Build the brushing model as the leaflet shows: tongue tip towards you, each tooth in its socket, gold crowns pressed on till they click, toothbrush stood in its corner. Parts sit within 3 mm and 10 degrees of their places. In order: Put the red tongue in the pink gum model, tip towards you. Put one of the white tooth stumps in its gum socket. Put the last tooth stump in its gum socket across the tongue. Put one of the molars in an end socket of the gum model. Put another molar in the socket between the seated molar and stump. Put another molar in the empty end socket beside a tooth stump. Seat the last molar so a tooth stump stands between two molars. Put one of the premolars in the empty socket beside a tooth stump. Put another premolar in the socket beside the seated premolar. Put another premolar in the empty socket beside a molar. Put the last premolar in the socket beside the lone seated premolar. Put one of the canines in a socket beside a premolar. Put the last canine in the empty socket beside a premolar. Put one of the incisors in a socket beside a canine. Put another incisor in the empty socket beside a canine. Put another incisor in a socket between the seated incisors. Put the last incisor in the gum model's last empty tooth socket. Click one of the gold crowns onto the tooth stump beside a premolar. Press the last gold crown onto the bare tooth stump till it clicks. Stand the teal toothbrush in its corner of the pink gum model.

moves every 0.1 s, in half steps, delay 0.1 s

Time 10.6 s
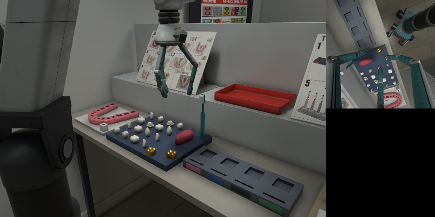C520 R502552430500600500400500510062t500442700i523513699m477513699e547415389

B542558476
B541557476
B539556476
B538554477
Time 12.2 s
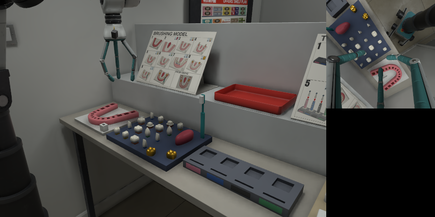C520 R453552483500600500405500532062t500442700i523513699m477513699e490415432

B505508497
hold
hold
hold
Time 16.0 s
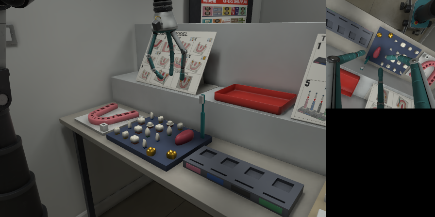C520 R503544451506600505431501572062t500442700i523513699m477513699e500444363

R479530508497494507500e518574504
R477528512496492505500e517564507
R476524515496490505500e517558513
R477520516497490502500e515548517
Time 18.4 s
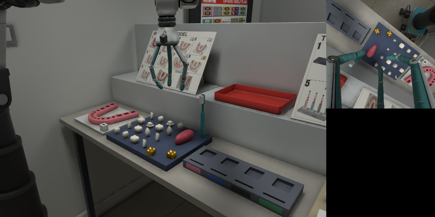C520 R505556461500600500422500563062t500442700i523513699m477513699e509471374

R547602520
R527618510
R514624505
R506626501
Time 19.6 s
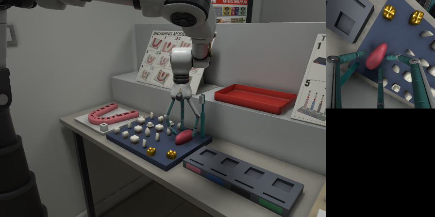C520 R515606466500600500422500563062t500442700i523513699m477513699e511488389

R498508497
hold
hold
hold
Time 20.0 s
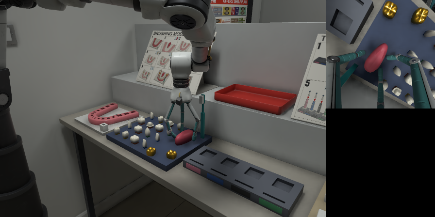C520 R515609466500600500422500563062t500442700i523513699m477513699e511489390

Rt500513500i494497501m506497501
Rt500514500i495497502m505497502
Rt500513499i495497501m505497501
Rt500511500i493496500m507496500
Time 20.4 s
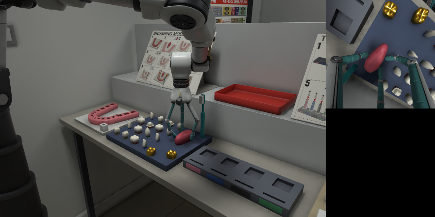C520 R515609466500600500422500563047t500454700i519511701m481511701e511489390

Rt500509500i492495499m508495499
Rt500509500i492495499m508495499
Rt500510499i494496499m508494498
Rt500512499i492495498m507494498
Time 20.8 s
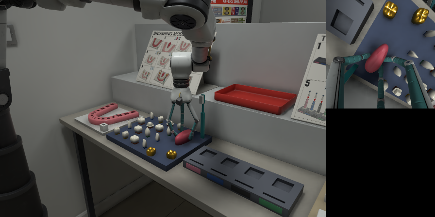C520 R515609466500600500422500563034t500459700i512507701m488509701e511489390

Rt500513498i491494497
Rt500513498i491492497
Rt500513498i491490496
Ri492489496
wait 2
R496482501
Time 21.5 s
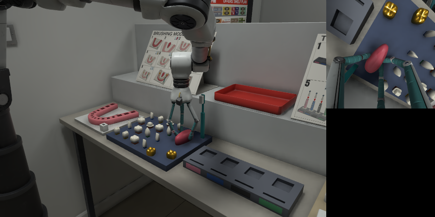C520 R515609466500600500422500563029t500460700i508506700m490508701e511489390

R496464501
R494436505
R485418511
R464416531
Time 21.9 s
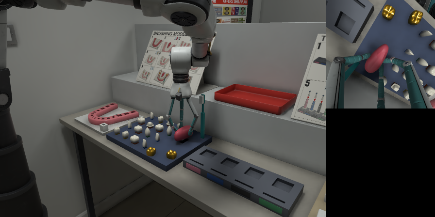C520 R515603466500600500422500563029t500460700i507506700m490508701e511487389

R435428557
R412452579
R398474591
R394488596
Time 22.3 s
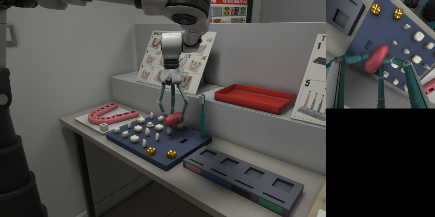C520 R504592476500600500422500563029t500460700i507506700m490508701e511486391

R391494599e494542601
R391496599
R391496599500498500500
R390496597
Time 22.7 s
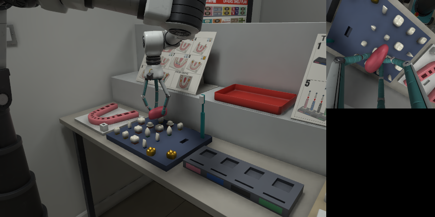C520 R487591492500600500422500563029t500460700i507506700m490508701e510494408

R390496597
R391496599
R391498599
R391496599
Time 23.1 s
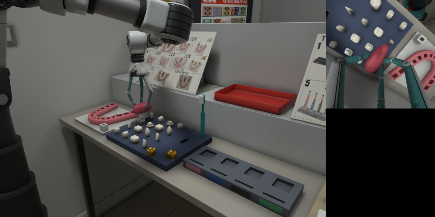C520 R469591509500600499422500562029t500460700i507506700m490508701e505501427

R390496597
R390496597
R390498597e430514608
R392498596
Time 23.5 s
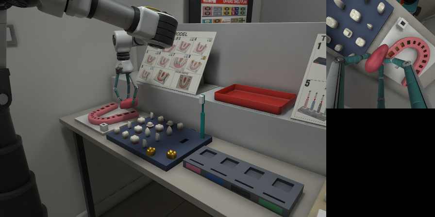C520 R451591526500600499422500562029t500460700i507506700m490508701e495506447

R393506595
R407524583
R423548568
R451564541
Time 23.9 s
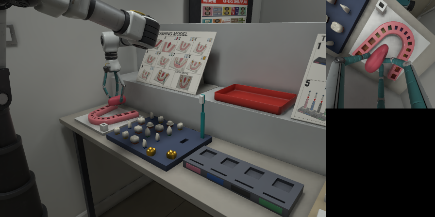C520 R434594541500600499422501562029t500460700i507507700m490508701e481508464

R472568520
R490558507
R497542500
R499524498503500500500
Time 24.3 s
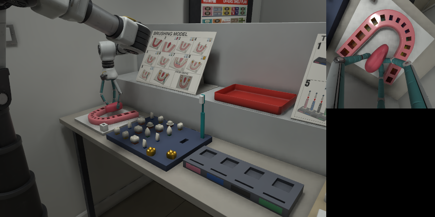C520 R430605545500600499422500562029t500460700i507507700m490508701e473513469

hold
R497502500
hold
hold
hold
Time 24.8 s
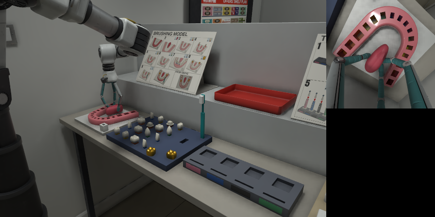C520 R430607545500600500422500562029t500460700i507507700m490508701e472515469

R498498497
R501502494500498500500
R504506495
R502508496
R500508497
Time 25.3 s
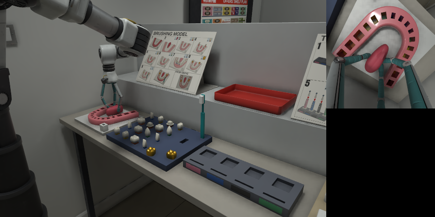C520 R430608545499600500421499561029t500460700i507507700m490508701e473515468

R499510498
R497510500
R497510500
R496508498
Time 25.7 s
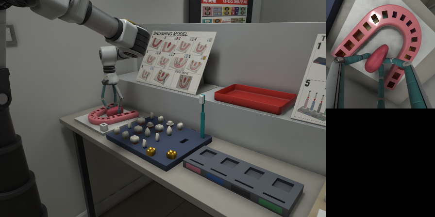C520 R431610545499600500421500561028t500460700i506506700m490508701e472516468

hold
hold
hold
Rt500490500i506503500m494504500
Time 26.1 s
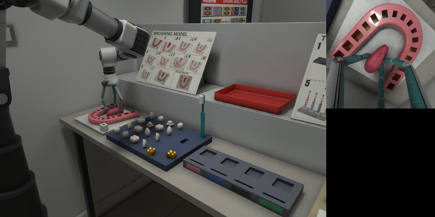C520 R430611544500600500421500561028t500460700i506506700m491508700e472517468

Rt500488500i505503499m495503499
Rt500486501
Rt500493500i505503499m494503500
Rt500501499i508503500m495502500
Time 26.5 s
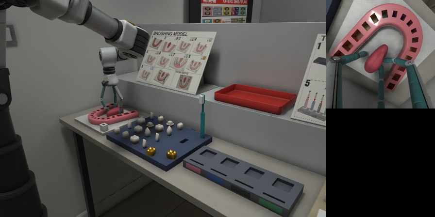C520 R430611544499600500421500561044t500447700i510509699m486511700e472517468

Rt500504499i508502501m496501500
R499498498t500504500m498499500
hold
Rt500501500
hold
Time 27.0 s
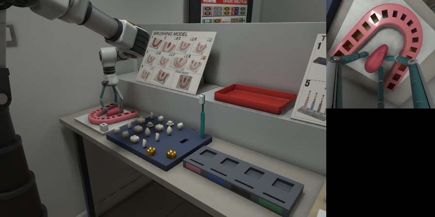C520 R430611544500600500421500561050t500451700i519511700m481511700e472517468

hold
R497484500t500505500i507504500m493504500
R497466500500498500500t500511500
R497442500500490500500t500512500i506503500
R499424496499480498500t500512500
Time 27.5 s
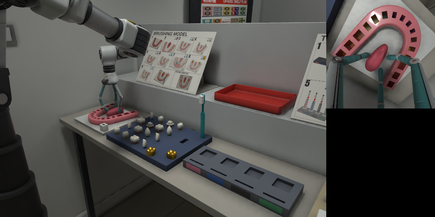C520 R430608545499600500421499561053t500459700i525515700m475515700e472516468

R513414481499464498500t500501499i498498499m503498499
R535414463500448500500t500504499i492495498m508495498
R562438435500438500500t500504500i501500500m499500500
R583462413500434500500t500504500i499499500m501499500
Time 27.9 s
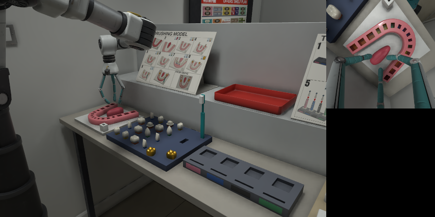C520 R434595541500600500409500542043t500465699i521512698m479512699e478510467

R596484398499432498500t500503501i505503501m495503501
R601492394497432500500
R602496392497432500500
R600498393497432500500
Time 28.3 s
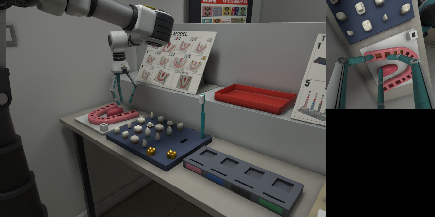C520 R450592525500600501400500504046t500470700i525514699m475514699e493505451

R600498393500432500500
R598498394500430500500
R596502398500430500500
R588510407497432500500e536462397
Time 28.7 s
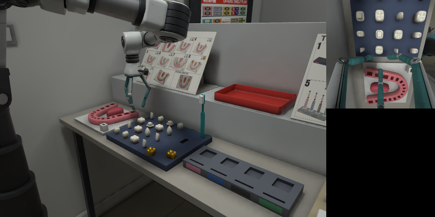C520 R468592508500600501406500465047t500470700i525515699m474515699e504500432

R569532428497432500500
R546552452497436500500
R523566474499454498500
R509566489500474500500
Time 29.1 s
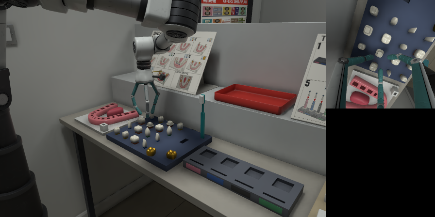C520 R479598496500600500426500433047t500470700i526515699m474515699e509496418

R501554494
R498540497
R498522497
hold
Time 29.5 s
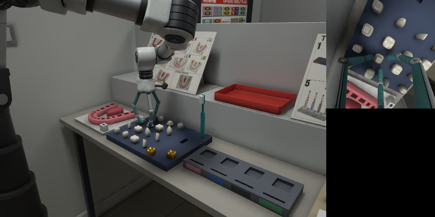C520 R480607495500600500431500427047t500470700i526515699m474515699e508499418

hold
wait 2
Rt500503500i497499501m503499501
hold
Ri497498501m503498501
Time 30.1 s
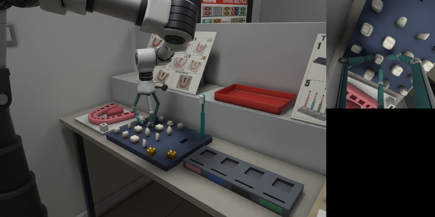C520 R480608495500600500431500427044t500472700i524514700m475514700e508500419

Ri496497500m504497500
Ri496497500m505497500
Ri496497500m505497500
Ri495497500m505497500
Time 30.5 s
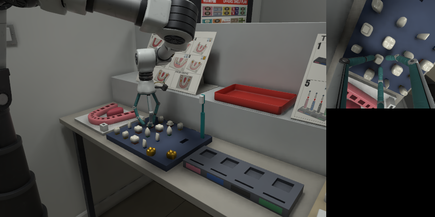C520 R480608495500600500431500427036t500473700i520511700m480511700e508500419

Ri495497499m505497499
Ri495498499m504498499
hold
hold
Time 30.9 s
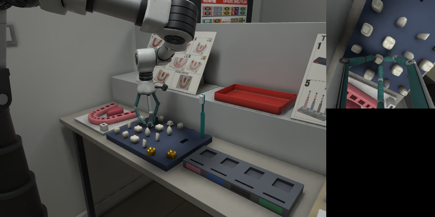C520 R480608495500600500431500427027t500473700i514508699m486508700e508500419

Rt500504500i494496498m506497498
hold
Rt500504500m506497498
Rt500504500i496497499m505497499
Rt500505500i496497499
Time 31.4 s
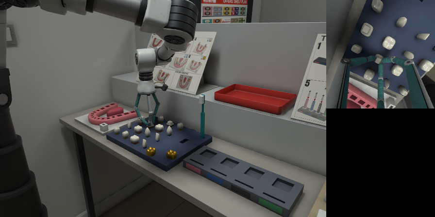C520 R480608495500600500431500427016t500477700i509505698m491505698e508500419

Ri496497499m504497499
Rt500506499i496497499m504496499
Rt500507498
R497498500t500508498i496497499m504495498
Ri496496499m504494498
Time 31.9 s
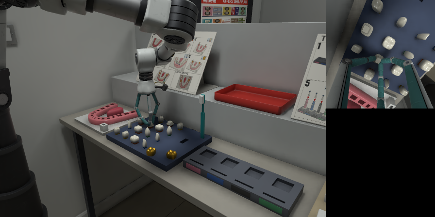C520 R480608495500600500431500427011t500478700i506504698m495504698e508500419

Ri496495498m504493497
hold
hold
R497484500
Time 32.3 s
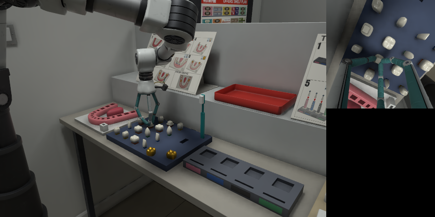C520 R480608495500600500431500427010t500479700i506504698m495503697e508500419

R497466500500502500500
R496440501500510497500
R489422505500522497500
R466412522499536498500
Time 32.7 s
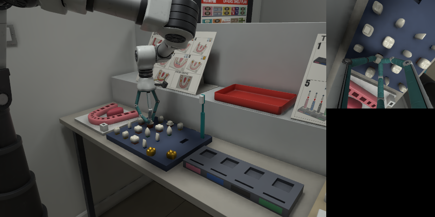C520 R480604496500600500430500429010t500478700i506504698m495503697e508498418

R441412545499546498500
R408434571498552497500
R388460591498554497500e463520616
R375482603499554496500e449526634
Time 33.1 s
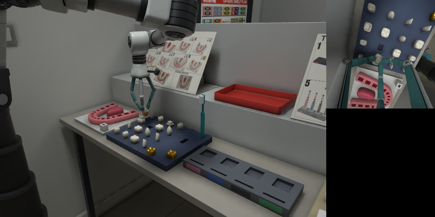C520 R472591502501600500415501447010t500479700i506504698m495503697e508496424

R372492606499554496500
R369496605499554496500
R369496605501554494500
R369496605502554496500
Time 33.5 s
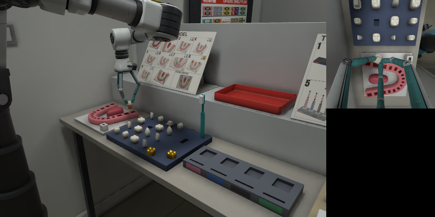C520 R452589519503600498403502476010t500479700i506504698m495503697e497501447

R369496605502554496500
R374498602502554496500
R379500595504556495500
R393508585504556495500
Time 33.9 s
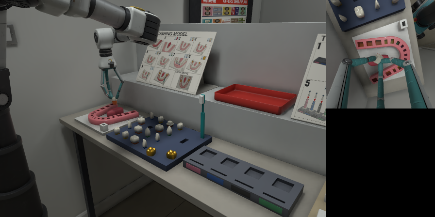C520 R430589537504600496400505507010t500479700i506504698m495503697e479505468

R410518570504554495500
R435536550504554495500
R460546529504550495500
R478546514503536498500
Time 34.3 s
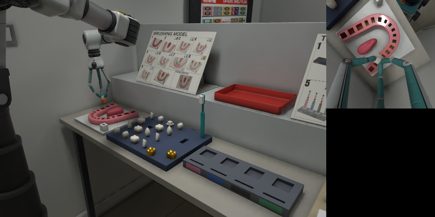C520 R415592549506600496408508538010t500479700i506504698m495503697e461508480

R491536504
R494522499502506499500
hold
R499500498502500499500
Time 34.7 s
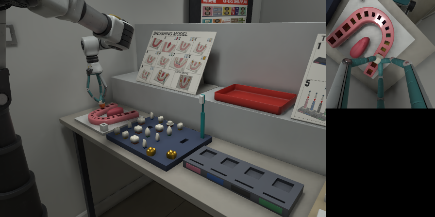C520 R412599551507600496415508552010t500479700i506504698m495503697e457511481

R499498498
hold
hold
R497500500
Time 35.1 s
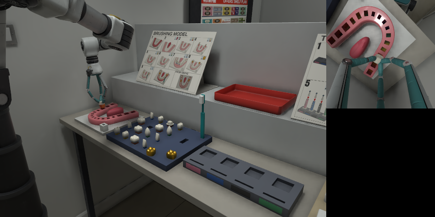C520 R412599551507600496415508552010t500479700i506504698m495503697e457511481

R496502501
R496506501
R497508500
R497512500
R497512500
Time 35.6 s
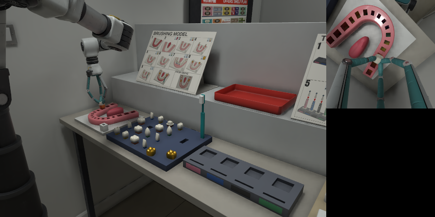C520 R412600552507600496415508552010t500479700i506504698m495503697e456512481

R497512500
R496512498
R498512497
R498512497
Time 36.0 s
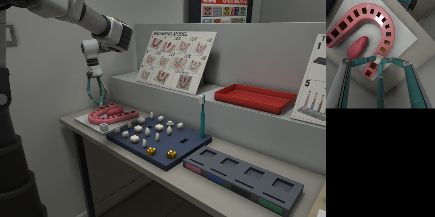C520 R412602552507600496415508552010t500479700i506504698m495503697e455513481

R497512500
R497510500
R497508500
hold
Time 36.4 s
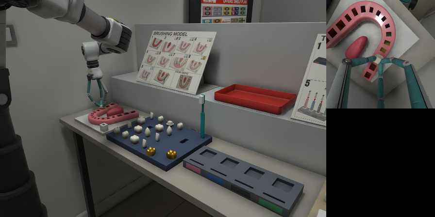C520 R412605552507600496415508552010t500478700i506503697m495503697e455514481

hold
hold
Rt500497499i503502499m497502499
hold
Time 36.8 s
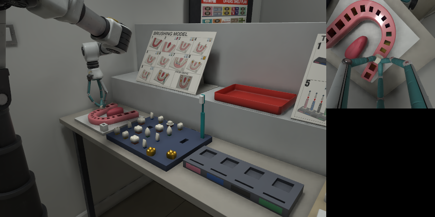C520 R412605552507600496415508552010t500478700i506503697m495503697e454514481

hold
Rt500496500i503502500m497502500
Rt500496500i504502500m496502500
Rt500497501i505503501m495503501
